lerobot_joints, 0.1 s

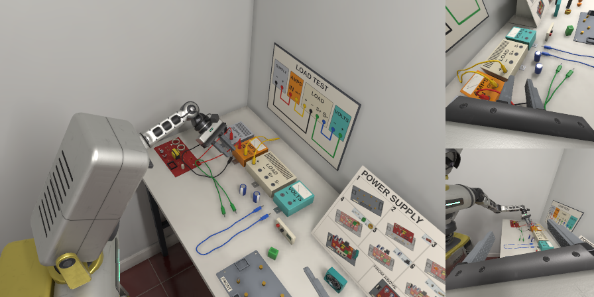R joints 51 36 -13 93 -49 87 -68, 424 -140 1271, -17 98 -7, 90 18 40, 110. L joints 10 56 16 67 -84 78 -89, 471 515 973, 61 -50 -61, -76 -59 -27, 24. Torso joints 475. Base. Camera 253 -402 1961, 14 68 -72, 98 -20 0
{"right_j1.pos": 51.1, "right_j2.pos": 36.2, "right_j3.pos": -12.7, "right_j4.pos": 93.5, "right_j5.pos": -49.4, "right_j6.pos": 87.3, "right_j7.pos": -68.0, "right_grip.pos": 100, "left_j1.pos": 10.1, "left_j2.pos": 55.7, "left_j3.pos": 16.1, "left_j4.pos": 67.2, "left_j5.pos": -83.9, "left_j6.pos": 78.0, "left_j7.pos": -89.0, "left_grip.pos": 22, "t1.pos": 475.2, "forward.pos": 0.0, "left.pos": 0.0, "turn_left.pos": 0.0}

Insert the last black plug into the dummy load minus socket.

{"right_j1.pos": 51.1, "right_j2.pos": 36.2, "right_j3.pos": -12.7, "right_j4.pos": 93.5, "right_j5.pos": -49.4, "right_j6.pos": 87.4, "right_j7.pos": -68.0, "right_grip.pos": 100, "left_j1.pos": 16.1, "left_j2.pos": 59.8, "left_j3.pos": 4.6, "left_j4.pos": 69.2, "left_j5.pos": -92.3, "left_j6.pos": 79.2, "left_j7.pos": -96.7, "left_grip.pos": 22, "t1.pos": 475.2, "forward.pos": 0.3, "left.pos": 0.0, "turn_left.pos": 0.0}
